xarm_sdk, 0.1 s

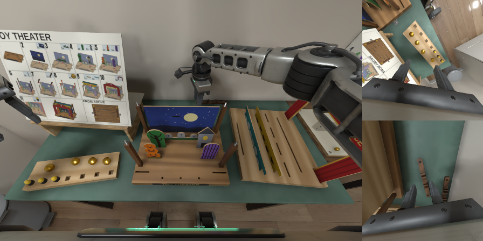R 554 -74 111, -1 0 -100, 98 22 -1, 32. L 290 374 281, 0 0 -100, -71 71 0, 60. Base. Head 0 52. Camera 115 0 527, 61 0 -79, 0 -100 0
right.set_servo_cartesian([554.2, -73.5, 110.6, -179.3, 0.0, 102.5])
right.set_gripper_position(249)
left.set_servo_cartesian([289.6, 374.2, 280.8, 180.0, -0.2, -135.0])
left.set_gripper_position(464)
base.move(0.0, 0.0, 0.0)
head.move(0.1, 52.1)

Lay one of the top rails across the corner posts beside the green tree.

right.set_servo_cartesian([556.2, -73.5, 77.6, -179.6, 0.1, 102.6])
left.set_servo_cartesian([289.6, 374.0, 280.8, 180.0, -0.2, -135.0])
head.move(0.0, 52.0)
